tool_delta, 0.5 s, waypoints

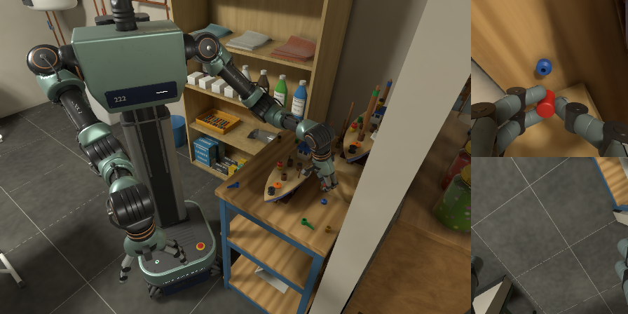R -204 636 364, 0 100 0, 92 0 39, 126, tips 0 -75 146, 12 74 147, -12 74 147. L 328 696 722, 29 95 7, -35 4 93, 6, tips 0 11 145, 12 -11 146, -12 -12 146. Base. Camera 785, 0 62 79, 100 0 0

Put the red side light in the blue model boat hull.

R500500500i500500500m500500500 L494569450484499453494t500486494i500513495m500510496 B500500500
